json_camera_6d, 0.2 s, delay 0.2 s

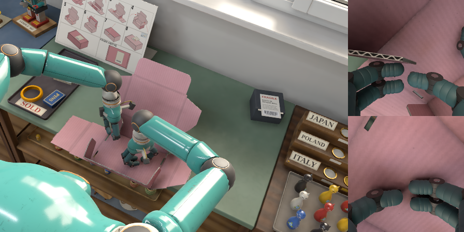R -123 163 1283, -12 62 77, -94 18 -30, 7, tips 0 -12 126, 12 11 127, -12 12 127. L -218 68 1291, -8 76 64, 39 62 -68, 3, tips 0 11 129, 12 -10 131, -12 -10 130. Base. Camera 1861, 11 -63 -77
{"right": {"position": [-0.123, 0.163, 1.283], "rotation": [0.327, 0.759, -0.563, -0.937, 0.183, -0.297], "gripper": 0.007, "thumb": [0.000, -0.012, 0.126], "index": [0.012, 0.011, 0.127], "middle": [-0.012, 0.012, 0.127]}, "left": {"position": [-0.218, 0.068, 1.291], "rotation": [0.917, -0.197, 0.347, 0.391, 0.617, -0.683], "gripper": 0.003, "thumb": [0.000, 0.011, 0.129], "index": [0.012, -0.010, 0.131], "middle": [-0.012, -0.010, 0.130]}, "base": [0.000, 0.000, 0.000]}

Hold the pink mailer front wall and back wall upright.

{"right": {"position": [-0.123, 0.171, 1.293], "rotation": [0.325, 0.754, -0.571, -0.938, 0.181, -0.294], "gripper": 0.013, "thumb": [0.000, -0.015, 0.129], "index": [0.012, 0.014, 0.131], "middle": [-0.012, 0.014, 0.130]}, "left": {"position": [-0.284, 0.041, 1.300], "rotation": [0.959, 0.039, -0.282, -0.262, 0.503, -0.823], "gripper": 0.004, "thumb": [0.000, 0.011, 0.129], "index": [0.012, -0.010, 0.131], "middle": [-0.012, -0.010, 0.131]}, "base": [0.000, 0.000, 0.000]}
